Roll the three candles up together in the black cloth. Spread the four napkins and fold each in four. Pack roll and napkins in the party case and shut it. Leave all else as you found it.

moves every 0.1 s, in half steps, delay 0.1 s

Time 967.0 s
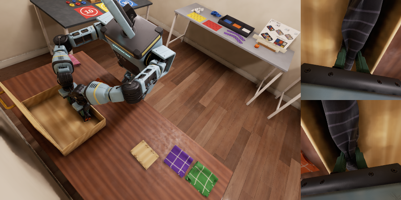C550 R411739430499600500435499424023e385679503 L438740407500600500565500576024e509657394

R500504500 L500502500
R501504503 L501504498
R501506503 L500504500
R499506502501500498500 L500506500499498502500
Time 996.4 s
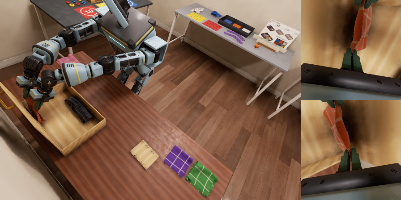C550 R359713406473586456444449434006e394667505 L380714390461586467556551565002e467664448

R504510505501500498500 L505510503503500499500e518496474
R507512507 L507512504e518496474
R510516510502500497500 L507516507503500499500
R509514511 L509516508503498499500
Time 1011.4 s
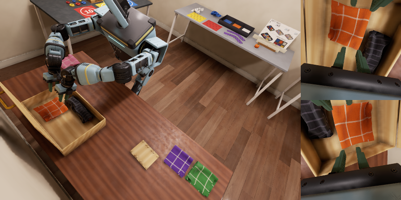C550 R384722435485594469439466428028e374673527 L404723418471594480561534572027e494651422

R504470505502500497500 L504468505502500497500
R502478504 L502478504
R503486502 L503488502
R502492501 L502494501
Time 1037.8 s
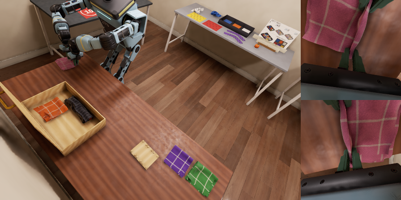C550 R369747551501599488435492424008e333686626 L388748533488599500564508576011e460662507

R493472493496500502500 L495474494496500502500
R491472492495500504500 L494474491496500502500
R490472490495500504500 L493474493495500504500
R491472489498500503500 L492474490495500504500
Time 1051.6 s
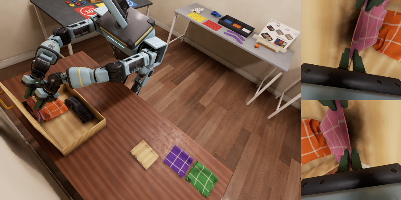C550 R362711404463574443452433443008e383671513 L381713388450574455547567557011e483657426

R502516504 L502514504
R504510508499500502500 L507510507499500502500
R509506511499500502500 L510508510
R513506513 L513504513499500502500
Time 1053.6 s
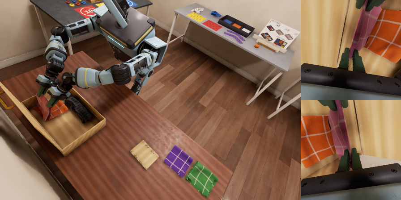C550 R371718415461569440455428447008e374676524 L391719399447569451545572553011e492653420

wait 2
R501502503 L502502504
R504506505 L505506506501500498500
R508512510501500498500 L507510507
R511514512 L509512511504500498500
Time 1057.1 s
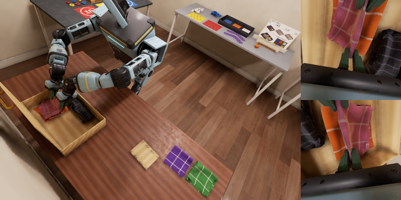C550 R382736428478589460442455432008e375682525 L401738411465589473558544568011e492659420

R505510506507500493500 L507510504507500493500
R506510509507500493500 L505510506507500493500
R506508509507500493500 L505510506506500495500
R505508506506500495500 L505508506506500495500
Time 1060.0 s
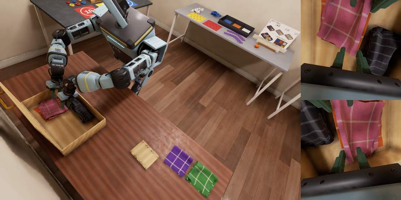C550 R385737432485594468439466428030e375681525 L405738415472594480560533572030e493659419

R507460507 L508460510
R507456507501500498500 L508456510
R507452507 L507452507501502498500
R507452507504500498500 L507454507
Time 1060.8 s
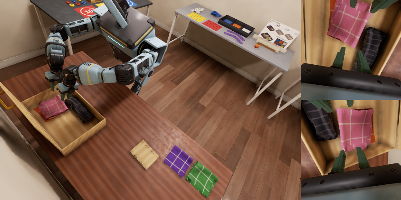C550 R388718435486594470439468428030e373672525 L407720418472594482561532572030e497647418

R504476505501500498500 L504474505501500498500
R502484501 L503484502
hold
R500498500 L500498500
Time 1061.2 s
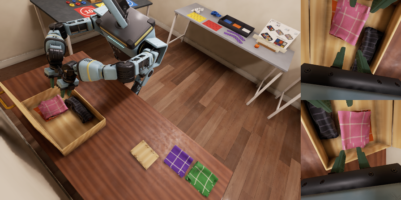C550 R389713436487595470438469428030e372670525 L408714419473595482561531573030e498645418

hold
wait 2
B500501500
B500502500
B499504500
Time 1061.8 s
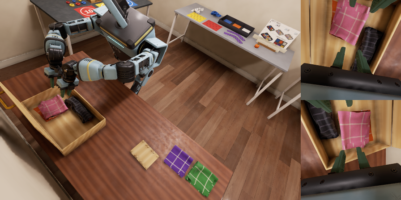C550 R389713436487595471438469428030e373670525 L408714419473595482561531573030e498645418

B499506500
B498509500
B498510500
B498512500
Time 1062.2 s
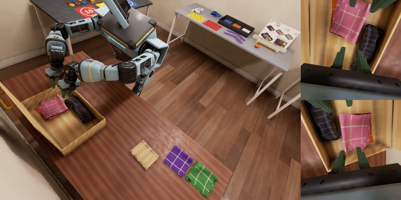C550 R392713434487595471438469428030e376670523 L412715417473595482561531573030e501645416

B498513500
B498515500
B497517500
B497519500
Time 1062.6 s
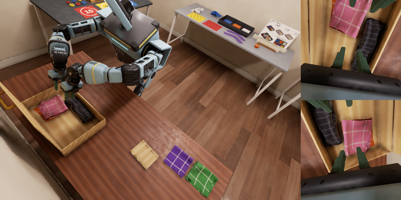C550 R397713431487595471438469428030e381670520 L417715414473595482561531573030e507645413

B496520500
B496521500
B496523500
B496525500
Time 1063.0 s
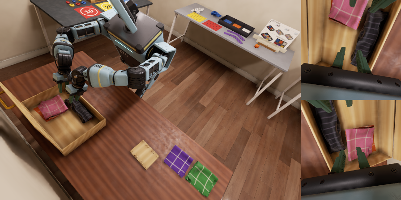C550 R405713427487595471438469428030e387670517 L424714410473595482561531573030e513645409

B496527501
B495527501
B495529500
B495530500
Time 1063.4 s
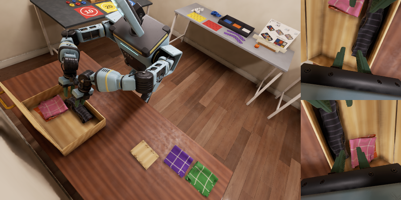C550 R415713420487595471438469428030e397670510 L434715404473595482561531573030e523645403

B495531500
B494532500
B494534500
B494535500
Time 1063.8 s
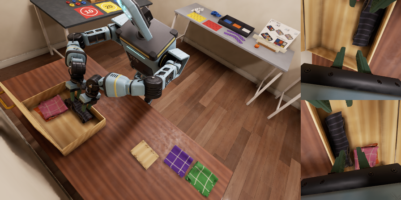C550 R427713413487595471438469428030e409670504 L446715397473595482561531573030e534645397

B494535500
B494536500
B494538500
B494538500
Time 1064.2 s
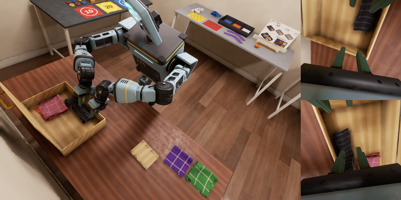C550 R440713405487595471438469428030e422670495 L460715389473595482561531573030e548645389

B493539500
B493539501
B493539501
B493540500
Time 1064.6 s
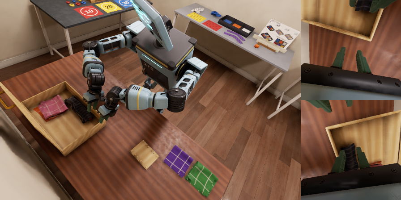C550 R457713395487595470439469427030e441670484 L477714379473595482561531573030e567645378

B493540500
B493541500
B493541500
B493541500
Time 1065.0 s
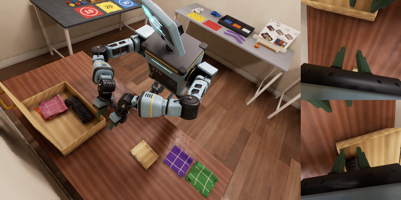C550 R471713387487595471439469428030e452670478 L491714371473595482561531573030e578645371

B493541500
B493541500
B493541500
B493541501
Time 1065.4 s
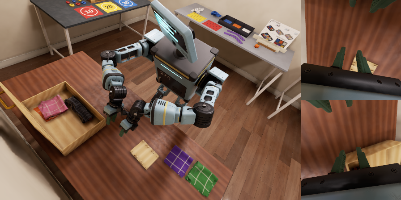C550 R489713377487595471439469428030e472670466 L508715360473595482561531573030e598645359

B493540501
B493540500
B494539500
B494539500
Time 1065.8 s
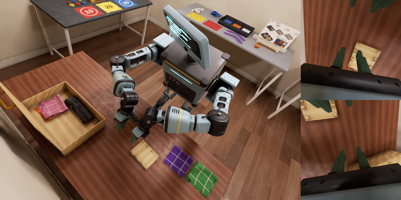C550 R502713369487595471439469427030e483670459 L522714352473595482561531573030e609645353

B494538500
B493538500
B493537500
B494535500
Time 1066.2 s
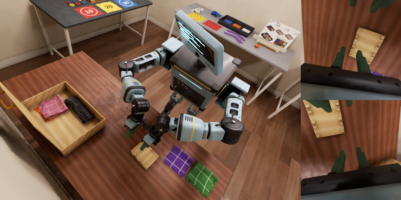C550 R517713360487595471439469427030e498670450 L536715343473595482561531573030e624645344

B494534500
B494534500
B495533500
B495532500
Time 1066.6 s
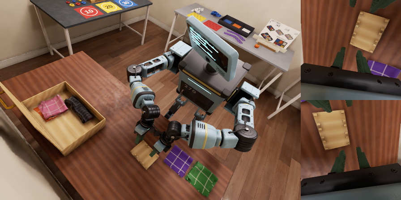C550 R530713352487595471439469427030e511670443 L549715336473595482561531573030e637645336

B495530501
B495529501
B495528500
B495527500
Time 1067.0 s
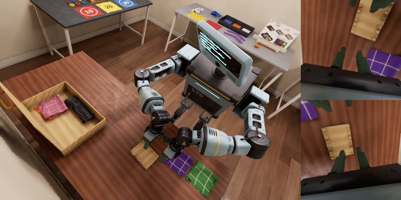C550 R543713344487595470439469427030e526670434 L562714328473595482561531573030e652645327

B496525500
B496523500
B496522500
B496521500
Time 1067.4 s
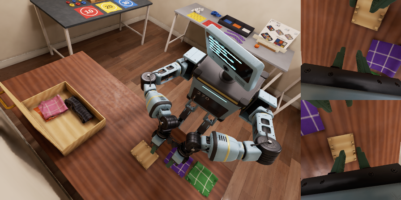C550 R551713340487595471439469427030e533670430 L570715323473595482561531573030e659645323

B497519500
B497517500
B497515500
B498514500
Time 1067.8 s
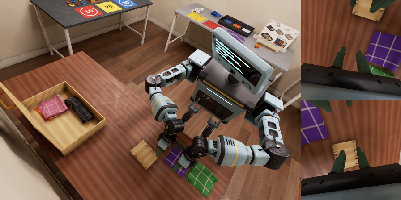C550 R558713335487595471439469427030e541670425 L578715319473595482561531573030e668645318

B498512500
B498511500
B499509500
B499507500
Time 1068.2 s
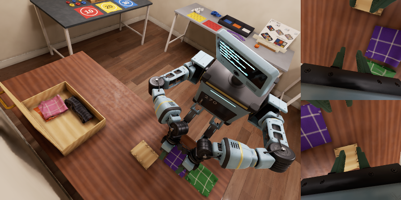C550 R562713333487595471439469427030e545670423 L582715317473595482561531573030e671645316

B499505500
hold
hold
hold
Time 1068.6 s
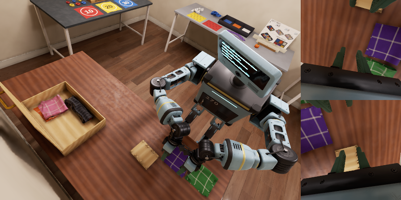C550 R564713332487595471439469427030e547670421 L583714316473595482561531573030e673645315

R505504506501500498524 L507502504501500498524
R517506511 L517506511
R530510520504500498500 L530510520504500498500
R540514530505500496500 L540516530505500496500
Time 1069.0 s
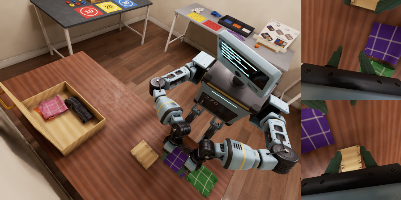C550 R567714335488595472438471427054e546671422 L587716318474595483561529573054e675645314

R549520538506500495500 L550520536506500495500
R557522544506500495500 L556522543507500493500e528494487
R561524546509500494500 L559524545507500493500
R560524548509500494500 L562524544507500493500
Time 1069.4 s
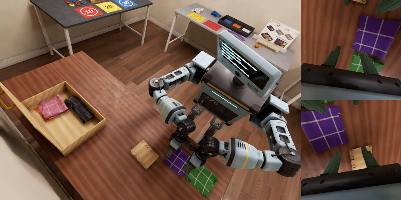C550 R579719344492597477437477426054e546675424 L598720327478597488562523575054e681645311

R558526546507500493500e499512504 L559526545507502493500
R555530547506500495500 L556528545506502495500
R551532546506500495500 L551532546506500495500e513504495
R548536547506500495500 L548538547
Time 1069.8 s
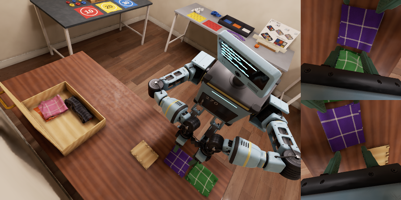C550 R591725354495598481436482425054e546678425 L611726337482598493564517575054e686646309

R540536541505500496500 L538536540503500495500
R531534536504500498500 L531534536
R522524525 L521524526
R515516517501500498500 L513516516503500499500
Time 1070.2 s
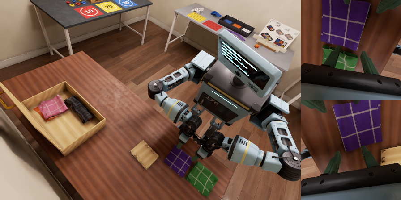C550 R598732362497599483436485425054e546683427 L617733345484599494564515575054e686649309

L507508507
R502502501
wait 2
R498502499 L500502500
R498506499501500498500 L498506499501500498500
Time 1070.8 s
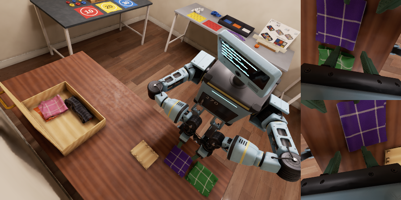C550 R598733363498599484436486424054e546684427 L618734346484599495564514576054e686650309

R498512499504500498500 L497512498502500497500
R497516498504500498500 L497518498502500497500
R497522498505500496500 L497522498504500498500
R496526499505500496500 L495526497505500496500
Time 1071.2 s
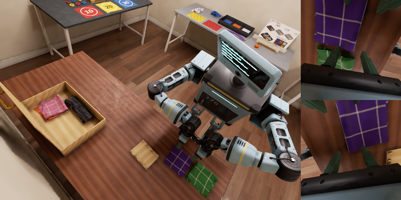C550 R598735362499599486436489424054e547685428 L618737345486599497564511576054e685653309

R497528498505500496500 L495526497505500496500
R497528498 L497528498
R498526499501500498500 L498528499501500498500e492512502
R498526499 L498526499501500498500e488510504
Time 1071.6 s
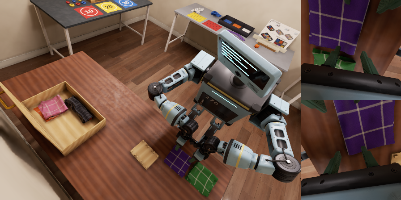C550 R597741362502599489435493424054e547688428 L617743345488599499564508576054e684656309

R498524499 L500522500
R500518500 L500518500
R502514501 L500514500
R500510500 L500510500
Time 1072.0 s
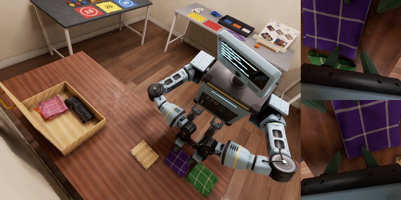C550 R597746362502599489435493424054e548690428 L617748345489599500564507576054e682658309

hold
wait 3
R500500500
R500502500 L498502499
hold
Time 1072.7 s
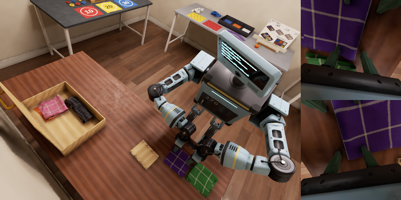C550 R597747362502599489435493424054e548691429 L617749345489599500564507576054e682659309

R500504500 L500504500
R500504500
R500504500 L501504503
R500504500 L499504502
